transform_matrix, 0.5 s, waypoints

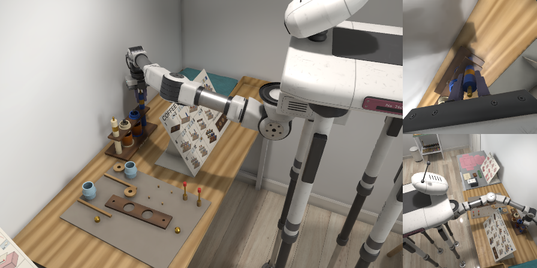R 854 -271 169, 0 0 -100, -77 -64 0, 24. Base. Camera 217 1004 1126, 20 -74 -64, -96 -28 1
matrix: 0.638 -0.770 0.001 0.854 -0.770 -0.638 -0.003 -0.271 0.003 0.000 -1.000 0.169; gripper: 0.024
base: 0.000 0.000 0.000

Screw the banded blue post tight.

matrix: 0.450 -0.893 0.001 0.854 -0.893 -0.451 -0.003 -0.271 0.003 0.000 -1.000 0.168; gripper: 0.000
